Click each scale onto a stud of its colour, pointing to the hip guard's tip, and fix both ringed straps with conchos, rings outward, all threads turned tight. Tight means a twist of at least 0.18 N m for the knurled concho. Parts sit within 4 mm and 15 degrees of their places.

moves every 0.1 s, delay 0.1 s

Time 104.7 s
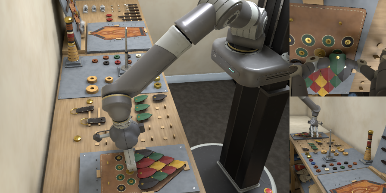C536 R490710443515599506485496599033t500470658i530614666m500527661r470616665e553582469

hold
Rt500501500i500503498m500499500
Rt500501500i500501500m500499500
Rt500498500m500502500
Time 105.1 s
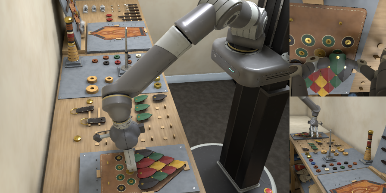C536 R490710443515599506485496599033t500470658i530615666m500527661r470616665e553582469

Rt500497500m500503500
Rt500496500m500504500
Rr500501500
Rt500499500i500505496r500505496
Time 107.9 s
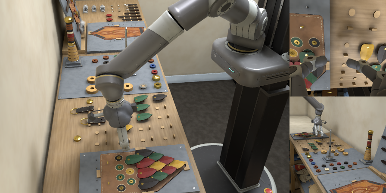C536 R482703469515598510485492599042t500465661i530624657m500530660r470625656e548574478

R491501549498500499500
R492502539498501500500
R495503525
R498502510500500500500
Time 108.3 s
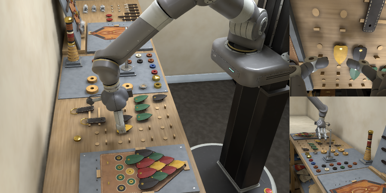C536 R479704486515599506486496599040t500467658i530624657m500530660r470625656e543571486

hold
R500500500500500500500
hold
hold
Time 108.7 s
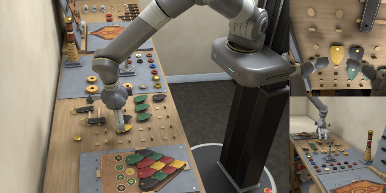C536 R479704486515599506486496599040t500467658i530624657m500530660r470625656e542571487

R500510500501500500500
R500519500503500500500
R500521500
R500516500
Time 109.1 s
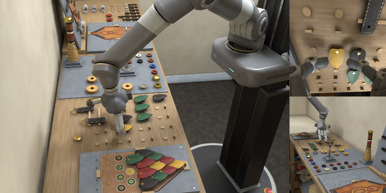C536 R479710486516598509486493599040t500467658i530624657m500530660r470625656e541575484

R500510500
R499505500
R500503500
hold
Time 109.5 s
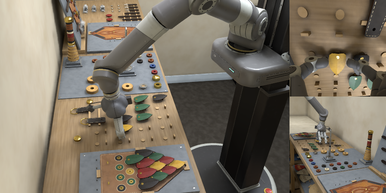C536 R479713486516598509486493599040t500467658i530624657m500530660r470625656e540577484

hold
hold
Rt500506500m500495500
hold
Rt500506500m500495500
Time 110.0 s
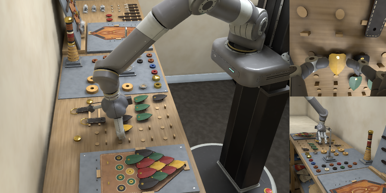C536 R479713486515598509486493599034t500470658i530624657m500528660r470625656e540577484

Rt500499500m500499500
R500500500t500499499i500497503m500498499r500497503
Ri500495505r500494505
Rt500501499i500494505m500497499r500494505
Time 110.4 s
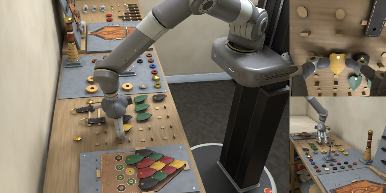C536 R479713486515598509486493599034t500470658i530623659m500527660r470623659e540577484

R500499500i500496503
R500498500r500496503
R500497500i500497502
R501489497
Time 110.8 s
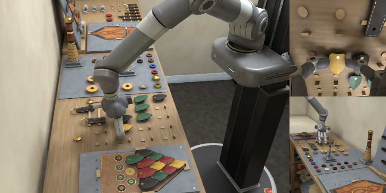C536 R479713486515598509486493599034t500470658i530618663m500527660r470617663e540577484

R502476492
R504473480
R509482463501499500500
R512493451502499500500
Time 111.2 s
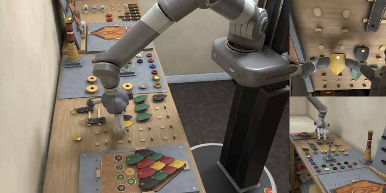C536 R481703477515598509485493599034t500470658i530616664m500527660r470616664e546572482

R513499447502500500500
R512500448502500500500
R512500448502500501500
R513501447
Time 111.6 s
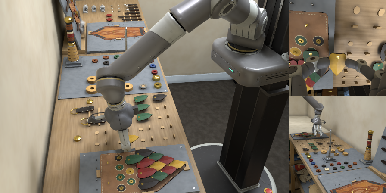C536 R486703454514598513486489598034t500470658i530616664m500527660r470616664e553578472

R513501448501500500500
R511501454501500500500
R508503463501499500500
R506504476
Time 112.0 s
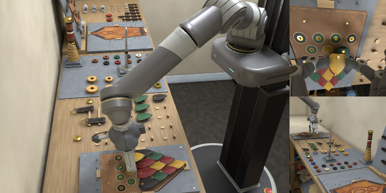C536 R491703434514598515485487598034t500470658i530616664m500527660r470616664e556586465

R502503491
R500500499
hold
hold
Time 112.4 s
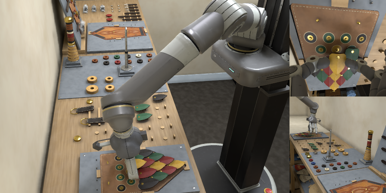C536 R492704431514598515485487598034t500470658i530616664m500527660r470616664e556588465

R500505501
R499510501
R499511501
R500509501
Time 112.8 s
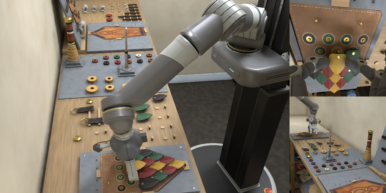C536 R492708432514598515485487598034t500470658i530616664m500527660r470616664e555590464

R500506500500500501500
R500504500
hold
hold
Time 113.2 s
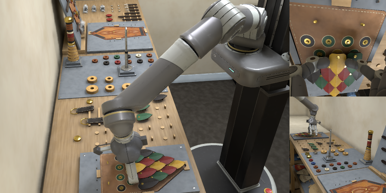C536 R492710432513598515485487598034t500470658i530616664m500527660r470616664e555591464

hold
Rt500501500m500499500
Rt500500499m500499500
Rt500498500m500502500
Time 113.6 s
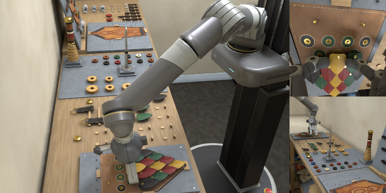C536 R492710432513598515485487598034t500470658i530616664m500527660r470616664e555591464

Rt500497500m500503500
Ri500501499r500501499
Ri500505496m500502500r500505496
Ri500507495r500506495
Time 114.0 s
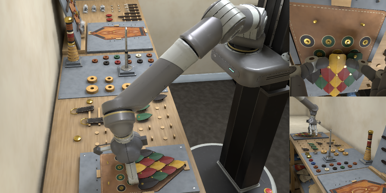C536 R492710432513598515485487598039t500468658i530617663m500530660r470617663e555591464

Ri500507495r500506495
R500498500i500504497r500504497
R500493500r500503498
R496492508i500501499e502495501
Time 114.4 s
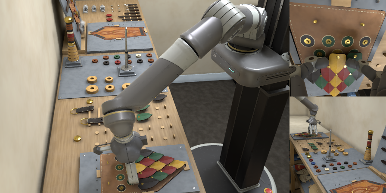C536 R492708432513598515485487598040t500467658i530624658m500530660r470624657e556590464

R489495521499500500500
R488501523
R492506513
R499511503
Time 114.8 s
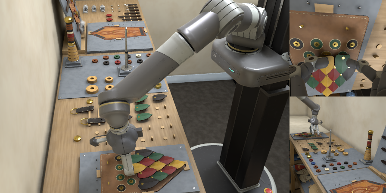C536 R487708439514598514485488598040t500467658i530623658m500530660r470625657e554588466

R501513499i500502498
R500516501
R500519502t500497504
R500519503t500496506
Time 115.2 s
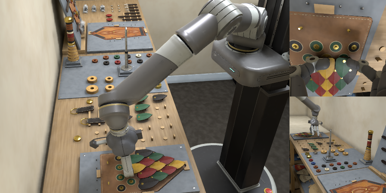C536 R488710438513598512485490598037t500471652i530623659m500531660r470624657e553589466

R500518504t500495507
Rt500494509
Rt500493509
Rt500492510
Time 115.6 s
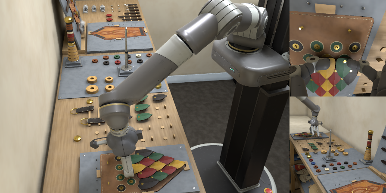C536 R488710438513599511484491598037t500471652i530623659m500531659r470624657e553589466

R500511504t500491511
R500498504t500490511
R501488509t500489511
R503482516502501499500t500490508
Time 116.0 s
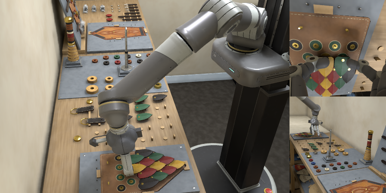C536 R487707440514598512485490598042t500465662i530623659m500530660r470624657e554586467

R505483528t500495503
R506490542500500500500t500504496
R508497549499500500500t500506494
R508499551t500506494
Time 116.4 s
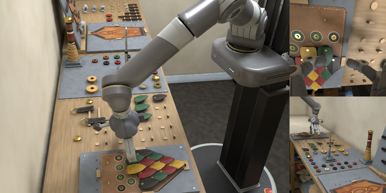C536 R490703456514598511485491598043t500464662i530623659m500530660r470624657e555575472

R508500551499500499500
R508500550499500499500
R508500550499500499500
R508500550499500500500
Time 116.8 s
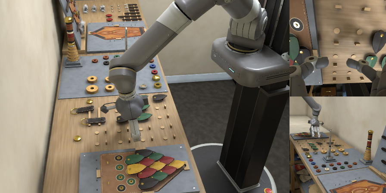C536 R494703478515599509485493599040t500467658i530623659m500530660r470624657e554565481

R508500550499501500500
R508500550499501499500
R507501544499500499500
R505503535
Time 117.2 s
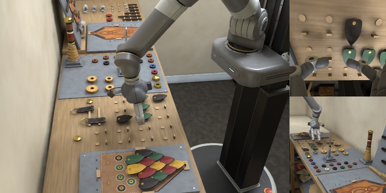C536 R497703499515599506486496599040t500467658i530623659m500530660r470624657e550559491

R504503523500500500500
hold
R500500501
hold
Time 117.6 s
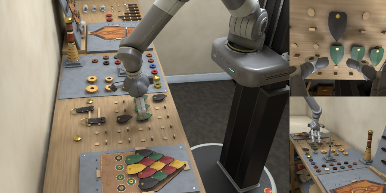C536 R498704505515599506485496599040t500467658i530623659m500530660r470624657e549558493

hold
R500510500
R500520500500499500500
R500521500
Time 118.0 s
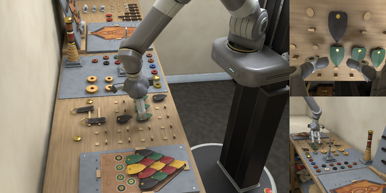C536 R499708505515599507485496599040t500467658i530623659m500530660r470624657e547561492

R500516500
R501510500
R500506500
hold
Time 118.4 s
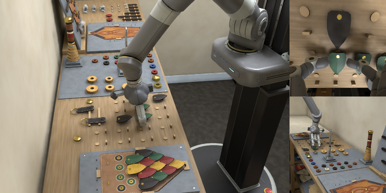C536 R498713505515599507485496599040t500467658i530623659m500530660r470624657e544564491

hold
hold
Rt500507500i500502498m500495500
hold
Rm500495500
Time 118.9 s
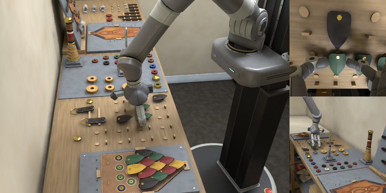C536 R498713505515599506485496599034t500471658i530622659m500528660r470624657e544564491

Rt500499499m500499499
Rt500499499i500501499m500497499r500498501
Ri500499500m500497498r500497503
Rt500501499i500499501r500497503
